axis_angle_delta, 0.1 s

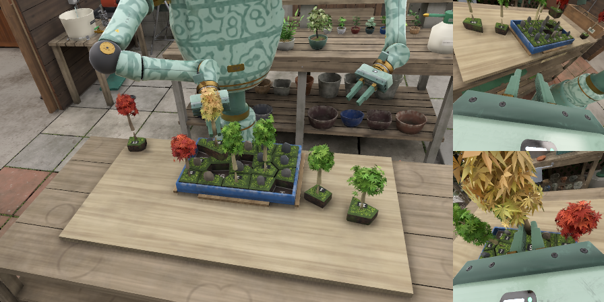R 446 -115 207, 89 -2 -46, -5 -100 -4, 12. L 309 366 153, 39 -79 -47, -88 -47 6, 30. Base. Camera 1291 -157 794, -79 6 -62, 15 98 -9

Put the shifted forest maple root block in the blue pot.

right position: 0.1 -0.2 -0.7; rotation: 0.19 0.98 0.03 0.3; gripper: 0.9
left position: 0.0 -0.1 0.0
base: 0.0 0.0 0.0
